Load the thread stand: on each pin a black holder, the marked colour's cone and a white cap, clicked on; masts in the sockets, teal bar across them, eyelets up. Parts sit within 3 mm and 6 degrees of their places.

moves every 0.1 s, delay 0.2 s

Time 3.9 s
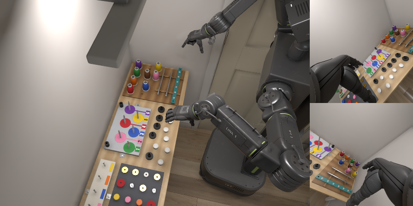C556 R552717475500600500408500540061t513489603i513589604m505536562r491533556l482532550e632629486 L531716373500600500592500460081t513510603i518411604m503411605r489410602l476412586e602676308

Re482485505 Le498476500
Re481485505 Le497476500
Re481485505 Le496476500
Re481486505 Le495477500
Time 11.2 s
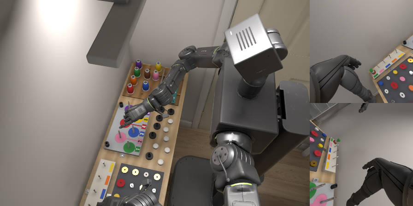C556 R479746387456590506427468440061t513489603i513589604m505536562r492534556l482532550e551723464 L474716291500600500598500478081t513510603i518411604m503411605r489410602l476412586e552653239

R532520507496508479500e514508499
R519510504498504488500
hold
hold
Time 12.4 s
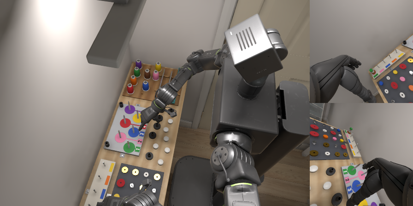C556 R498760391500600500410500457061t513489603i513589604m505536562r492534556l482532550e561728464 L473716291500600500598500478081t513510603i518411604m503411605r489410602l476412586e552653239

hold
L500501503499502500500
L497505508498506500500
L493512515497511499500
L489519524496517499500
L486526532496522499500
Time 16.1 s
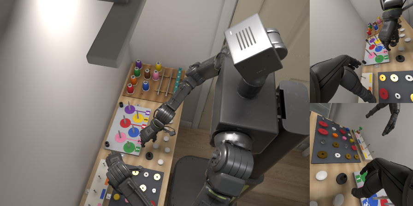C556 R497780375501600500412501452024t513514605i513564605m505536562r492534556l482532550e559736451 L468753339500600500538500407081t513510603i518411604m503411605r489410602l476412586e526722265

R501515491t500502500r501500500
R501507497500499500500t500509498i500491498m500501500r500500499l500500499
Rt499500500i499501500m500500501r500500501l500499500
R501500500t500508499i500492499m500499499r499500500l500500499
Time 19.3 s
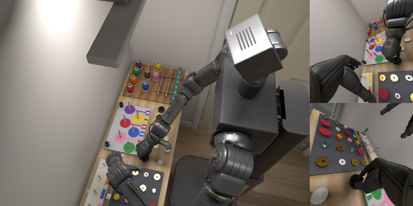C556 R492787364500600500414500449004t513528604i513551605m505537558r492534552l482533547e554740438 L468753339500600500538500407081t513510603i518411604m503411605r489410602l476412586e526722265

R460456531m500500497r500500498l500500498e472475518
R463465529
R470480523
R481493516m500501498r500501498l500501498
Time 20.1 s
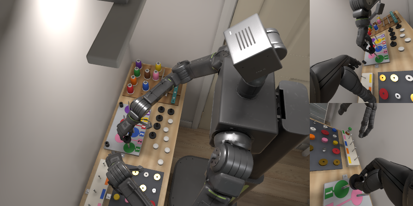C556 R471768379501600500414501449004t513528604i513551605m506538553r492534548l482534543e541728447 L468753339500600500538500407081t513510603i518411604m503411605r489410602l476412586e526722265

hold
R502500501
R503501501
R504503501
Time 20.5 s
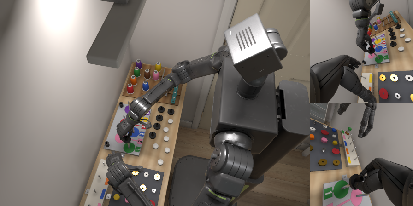C556 R471768379501600500414501449004t513528604i513551605m506538553r491535547l482535543e541728447 L468753339500600500538500407081t513510603i518411604m503411605r489410602l476412586e526722265

R504504501
R503506501
R502509501
R501513501
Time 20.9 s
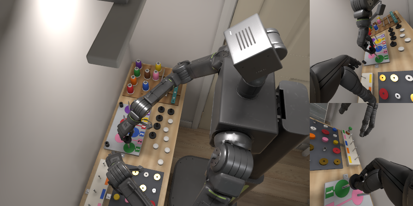C556 R472769379501600500414501449004t513528604i513551605m506538553r491535547l482535543e542729447 L468753339500600500538500407081t513510603i518411604m503411605r489410602l476412586e526722265

R501517500
R501522500
R502529500
R502536501
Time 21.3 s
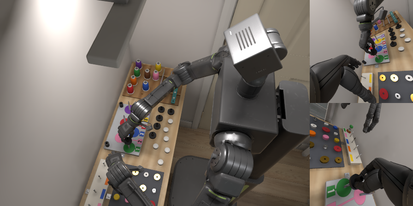C556 R472774379501600500414501449004t513528604i513551605m506538553r491535547l482535543e543730447 L468753339500600500538500407081t513510603i518411604m503411605r489410602l476412586e526722265

R501538501
R501536500t501508498i501491497r500501500
R502527500t500503499i500497499
R503519500t500499500i500501500r500499500
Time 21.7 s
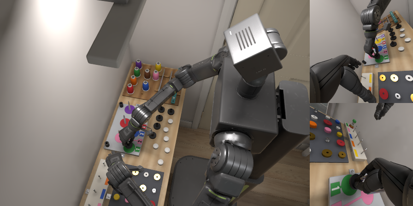C556 R472786379501600500414501449004t513528604i513551605m505538553r491535547l482535543e545733444 L468753339500600500538500407081t513510603i518411604m503411605r489410602l476412586e526722265

Ri500501500r500499500
R502503499t500498500i500502500
Rt500498500i500502500
Rt500494500i500506500m500500502r500500501l500499501
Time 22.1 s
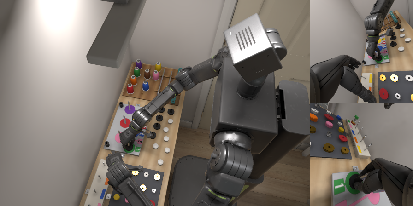C556 R472792380501600500414501449007t513526604i513553605m505538552r491535547l482535543e546734442 L468753339500600500538500407081t513510603i518411604m503411605r489410602l476412586e526722265

Rt500494500i500506500m500500504l500500502
Rt500495500m500499509r500499505l500498504
Rt500497500m500499507r500499504l500499502
R501493499m500500506l501498503
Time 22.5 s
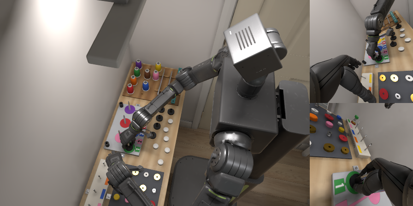C556 R472792380501600500414500449015t513521604i513559605m505537554r491535548l481535544e546734442 L468753339500600500538500407081t513510603i518411604m503411605r489410602l476412586e526722265

R501483499m500501507r500500502l501499503
R501466499m500501507
R501448499m500501506r500500502e491487514
R510445505500501501500r500500502l500500501e496488520
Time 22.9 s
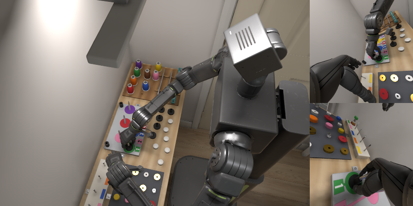C556 R472790380501600500414501449017t513519604i513560605m505537564r492534553l482532548e546734442 L468753339500600500538500407081t513510603i518411604m503411605r489410602l476412586e526722265

R524459515500503500500m500501500e511492527
R540483525500505500500m500500497e528499531
R549506532500506500500r500500501
R554522534500506500500m500500497
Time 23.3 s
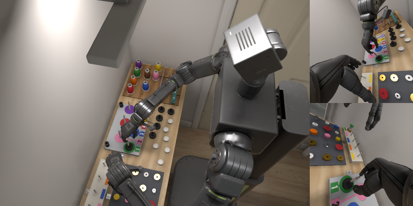C556 R476774382500600500413500451018t513519604i513561606m505538567r492534555l482532550e546731448 L468753339500600500538500407081t513510603i518411604m503411605r489410602l476412586e526722265

R555530535500506499500m500500498
R549531530500505499500m500499498
R538527523500505499500
R525520515
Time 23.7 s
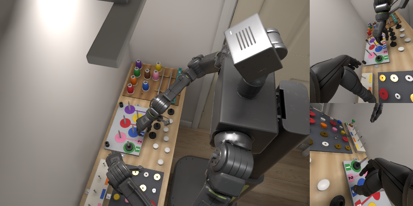C556 R494781393500600500409500457018t513519604i513560605m505538564r492534555l482532550e562732459 L469753339500600500538500407081t513510603i518411604m503411605r489410602l476412586e526722265

hold
R506505503500501500500
R502501501
hold
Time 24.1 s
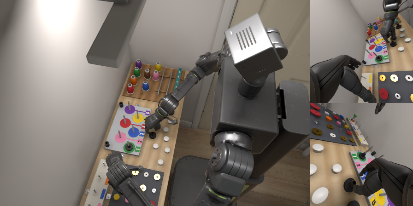C556 R502788398500600500408500461017t513519604i513560605m505537563r492534555l482532550e572732463 L468753339500600500538500407081t513510603i518411604m503411605r489410602l476412586e526722265

hold
R500510500
R499519500t500502500i500497500
R499523500t500504500i500495500
R500520500t500504500
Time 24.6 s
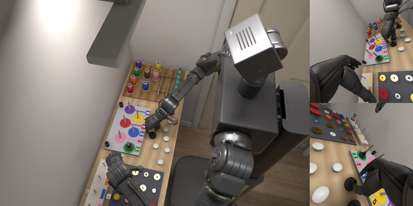C556 R502790398500600500408500461017t513519604i513560605m505537563r492534555l482532550e573732463 L468753339500600500538500407081t513510603i518411604m503411605r489410602l476412586e526722265

R501513500t500504500i500495500
Rt500504500i500495500
Ri500495500
Rt499503500i500494500
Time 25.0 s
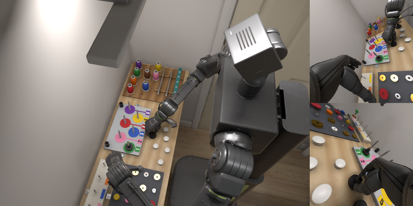C556 R502796398500600500408500461010t513523604i513555606m505537562r492534555l482532550e573734461 L468753339500600500538500407081t513510603i518411604m503411605r489410602l476412586e526722265

Rt499504500i500494500
Rt500503499i500496499
R501495500t501508498i501493497m500500498r500500498l500501499
R501487500t502512496i502489495m500500497l501500498
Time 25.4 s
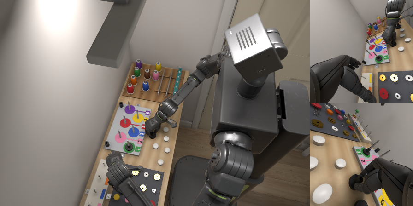C556 R502796398500600500408500461006t512525605i513551606m505537562r492534555l482532550e573734460 L468753339500600500538500407081t513510603i518411604m503411605r489410602l476412586e526722265

R500472500r500500497
R500456500t502513496i502489496m500500497l501501498
R494447500m500500497r500500498l501500498e486486513
R483445499500499500500r500500498
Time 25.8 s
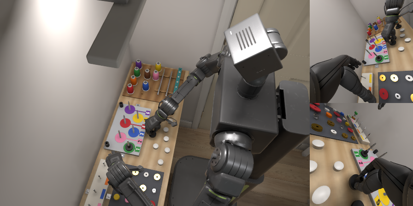C556 R502790398500600499408500461005t512526604i513550605m505537560r492534553l482533548e573733462 L468753339500600500538500407081t513510603i518411604m503411605r489410602l476412586e526722265

R469453497501498500500m500500497r500500498l500500498
R455465495500497500500
R445477493500497500500m500500498r500500498l500500498
R440484493500497500500m500500498r500500498l500501498
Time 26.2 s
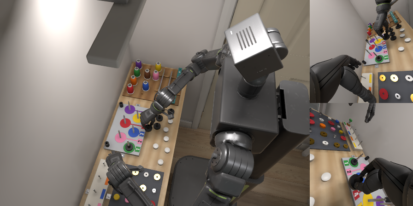C556 R495773398500600500408500460005t513526604i513550605m506537556r492534551l482533546e567729465 L469753339500600500538500407081t513510603i518411604m503411605r489410602l476412586e526722265

R439489493
R439492493500498501500
R445496494500498501500m500501498r500501499l500501499
R458500495500498501500
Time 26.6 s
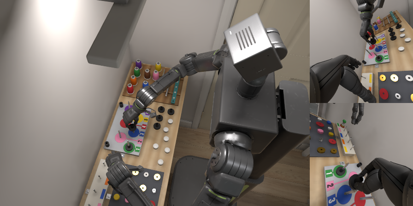C556 R474768395501600500410501457005t513526604i513550605m506537554r492533549l482534544e551727459 L468753339500600500538500407081t513510603i518411604m503411605r489410602l476412586e526722265

R473502497500498501500
hold
Rt503512496r500501499
R500500501
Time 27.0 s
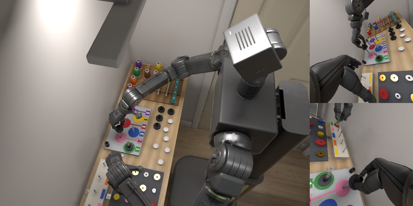C556 R460768393501600500411501455005t513526604i513550605m506538553r492534548l482535543e540725451 L468753339500600500538500407081t513510603i518411604m503411605r489410602l476412586e526722265

hold
hold
R501504501
R502508501
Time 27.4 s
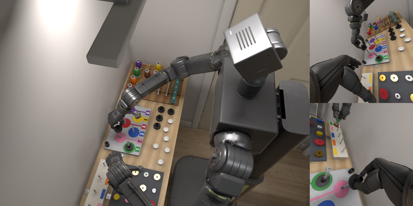C556 R459768394500600500411500454005t514526604i513550605m506538553r492535547l482535543e539724451 L468753339500600500538500407081t513510603i518411604m503411605r489410602l476412586e526722265

R502512501
R502514501
R501518501
R501521500
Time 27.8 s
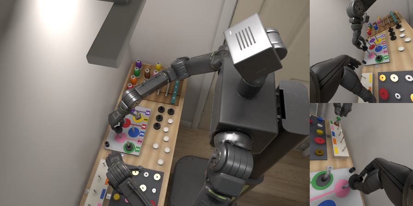C556 R460771394500600500411500455005t514526604i513550605m506538553r492535547l482535543e540725450 L468753339500600500538500407081t513510603i518411604m503411605r489410602l476412586e526722265

R501529500
R502535500t500512496r499501500
R502538500
R501536501t500509498i501491498r500501500
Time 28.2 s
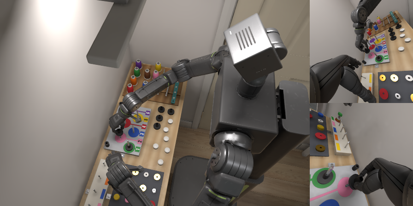C556 R460780394500600500411500454005t514526604i513550605m506538553r492535547l482535543e541727448 L468753339500600500538500407081t513510603i518411604m503411605r489410602l476412586e526722265

R501527501t501503499i500497499r501500500
R502518500t501499500i500500499r501499500
Rt501498500i500501500r500499500
Ri500502500
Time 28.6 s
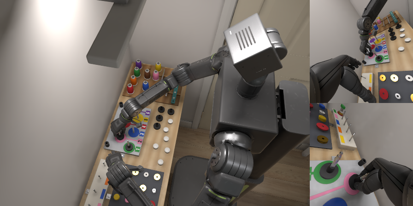C556 R460791394500600500411500454006t513526604i513551606m506538552r492536547l482535543e541730444 L468753339500600500538500407081t513510603i518411604m503411605r489410602l476412586e526722265

Rt500498500i500502500
Rt500495500i500507500m500500502r500500501l500500501
Rt499494500i500507500m500500504
Rt499496500m500499509r500499505l500498504
Rm500499507r500499504l500499503
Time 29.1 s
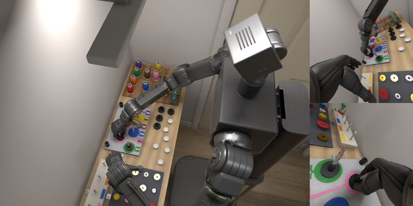C556 R460792394500600500411500454011t514523604i513554605m505538552r492535547l482535543e542730444 L468753339500600500538500407081t513510603i518411604m503411605r489410602l476412586e526722265

R501495499m500499509l501499505
R501485499m500500508r500500502e496495506
R501470500l501499503
R501453501m499501504r500500502
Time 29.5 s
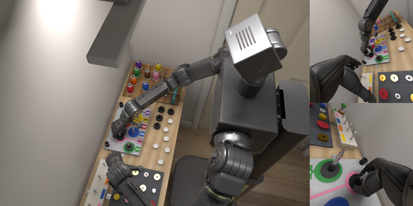C556 R460792394500600500411500455017t513519604i513560605m505537561r492534552l482534547e542730444 L468753339500600500538500407081t513510603i518411604m503411605r489410602l476412586e526722265

R508445503500501500500m499501501
R521447508500502500500m500501498r500500502l500500501
R536461514500503500500m500501497
R550482519500504499500m500500497
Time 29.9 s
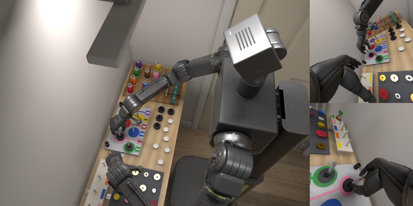C556 R460779394500600500411500455017t513519604i513560605m505537567r492534554l483533549e541727449 L468753339500600500538500407081t513510603i518411604m503411605r489410602l476412586e526722265

R558500523500505499500
R562511524500506499500m500499498
R563517524500506500500
R563519524500506500500
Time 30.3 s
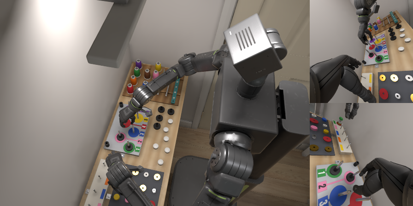C556 R474770399500600500409500459017t513519604i513560605m505538564r492534555l482533550e552727460 L468753339500600500538500407081t513510603i518411604m503411605r489410602l476412586e526722265

R561523523500505499500e552492524
R558528522500506499500e549491520
R547531517500505499500
R532530511
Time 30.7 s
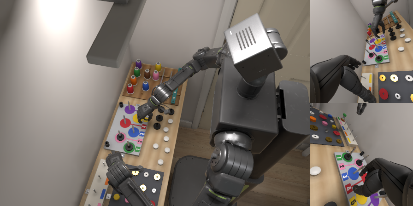C556 R495776407499600500406499466017t513519604i513560605m505537563r492534555l482533550e571726469 L468753339500600500538500407081t513510603i518411604m503411605r489410602l476412586e526722265

R517523506
R508514503
hold
hold
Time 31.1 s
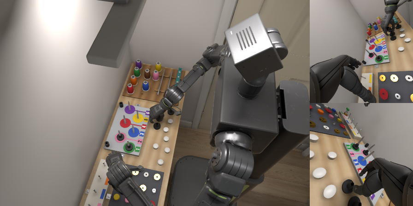C556 R508786412500600500405500470017t513519604i513560605m505537563r492534555l482533550e582725471 L469753339500600500538500407081t513510603i518411604m503411605r489410602l476412586e526722265

hold
hold
R500509500
R499519499t499502500i499497500
R499523499t500504500i500495500
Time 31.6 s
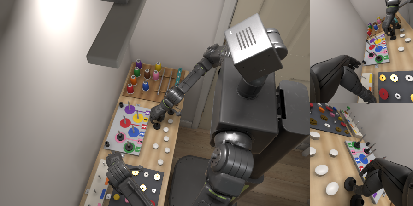C556 R509788412500600500405500470017t513519604i513560605m505537563r492534555l482533550e582725471 L468753339500600500538500407081t513510603i518411604m503411605r489410602l476412586e526722265

R500520499
R500512500t500504500i500494500
R501506500t500503500i500495500
Rt500503500i500495500
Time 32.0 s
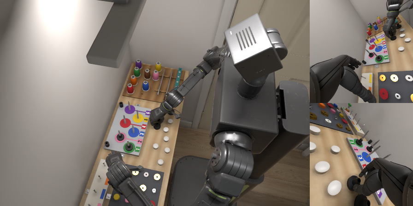C556 R508794412501600500405500470012t513522604i513556605m505537563r492534555l482533550e582728469 L468753339500600500538500407081t513510603i518411604m503411605r489410602l476412586e526722265

Rt500503500i501494500
Rt500504500i501494500
Rt500502499i500496498m500500499
R499494500t501507498i501493497m500500498r500500499l500500498
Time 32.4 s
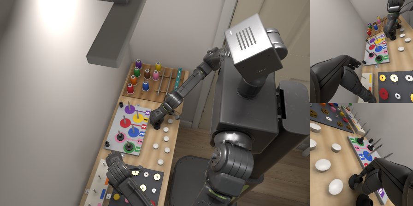C556 R508796412500600500405500470007t513524604i513551606m505537563r492534555l482533550e582728468 L468753339500600500538500407081t513510603i518411604m503411605r489410602l476412586e526722265

R496485499t501512496i502489495m500500497r500500497
R487472495500499500500i502490496
R475460491500497500500t501512496i501489496m500500497l501500498
R464453486500496500500t501512497r499500498
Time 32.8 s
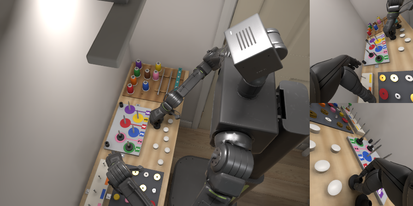C556 R507794412500600500405500470006t513525604i514549605m505537561r492534554l482533549e582728469 L468753339500600500538500407081t513510603i518411604m503411605r489410602l476412586e526722265

R455452484500495500500m500500497r499500498l501500498
R451454482500495500500r500500498l500500498
R448457481500495500500
R453466483500496501500t502511497i502489496m500500498r500500498l500500498e452494485
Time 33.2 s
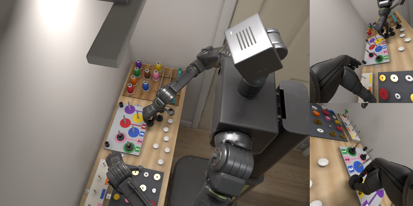C556 R497780408501600500406501466005t513525604i513549605m505537558r492534551l483533547e572727469 L468753339500600500538500407081t513510603i518411604m503411605r489410602l476412586e526722265

R462481486500496501500
R476493491
R488498495m500500498r500501498l500501499
hold
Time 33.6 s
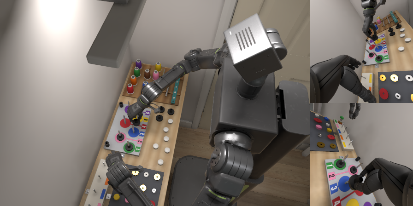C556 R480769402501600500408501461005t513525604i513549605m505537556r492534549l482533545e556725464 L468753339500600500538500407081t513510603i518411604m503411605r489410602l476412586e526722265

hold
R501500501m500501498r500501499l500501499
hold
hold
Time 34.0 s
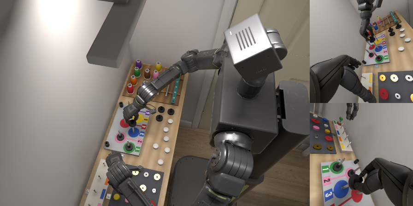C556 R477768401500600500408500460006t513525604i513549605m505538553r492535547l482534543e553725462 L468753339500600500538500407081t513510603i518411604m503411605r489410602l476412586e526722265

hold
R501503500
R501507501
R501512501
R501515501
R501518500
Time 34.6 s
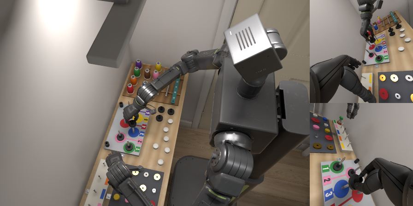C556 R477770401500600500408500460006t513525604i513549605m505538553r492535547l482535543e553726462 L468753339500600500538500407081t513510603i518411604m503411605r489410602l476412586e526722265

R501522500
R501529500
R501535500
R501538500
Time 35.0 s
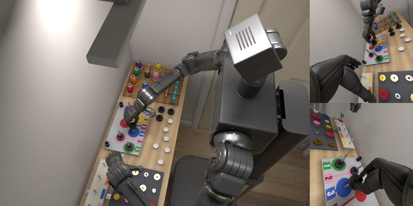C556 R477777401500600500408500460006t513525604i513549605m505538553r492535547l482535543e554727461 L468753339500600500538500407081t513510603i518411604m503411605r489410602l476412586e526722265

R502536500t501509498i501492498r500501500
R502527500t500503499i500497499r500501500
R502517500t500499500i500501500r500499500
R501508500500500500500t500498500r500499500
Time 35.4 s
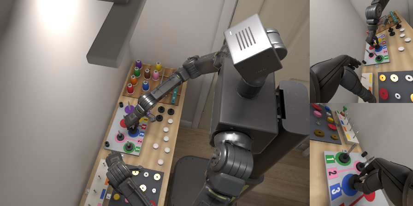C556 R476789401500600500408500460006t513525604i513549605m505539552r492536547l482535543e555731457 L468753339500600500538500407081t513510603i518411604m503411605r489410602l476412586e526722265

R501503500t500498500i500502500
Rt500497500i500502500
Rt500495500i500507500m500500502r500500501l500500501
Ri500509500m500500504r500498502l501498502
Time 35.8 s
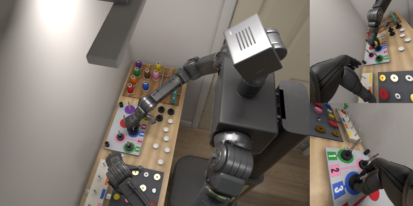C556 R477792401500600500408500460009t513523604i513552605m505538552r492535547l482535543e556732456 L468753339500600500538500407081t513510603i518411604m503411605r489410602l476412586e526722265

Ri499509499m500499506r500499505l500499504
Ri499507499m500498510l500499503
R501494500i500501500m500499508r500500503
R501485500m500500507r500500502l500500501
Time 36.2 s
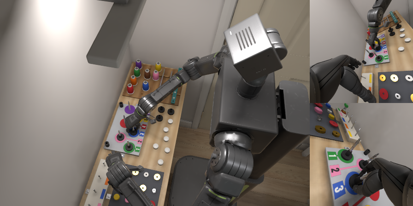C556 R477792401500600500408500460018t513519604i513560605m505538557r492534550l482533546e556732456 L468753339500600500538500407081t513510603i518411604m503411605r489410602l476412586e526722265

R500470500i500498501m500501506l500500501
R501454500r500500503l501500503
R508448504500501500500m500500503
R520451512500502500500m500500498
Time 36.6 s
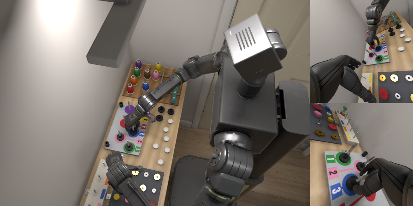C556 R476786401500600500408500460018t513519604i513561605m505537566r492534553l482533547e556731457 L468753339500600500538500407081t513510603i518411604m503411605r489410602l476412586e526722265

R532469522500504500500m500500495l500500501
R544492529500506500500m500501496e537487530
R550512533500507499500m500500498
R552523534500508499500m500499499
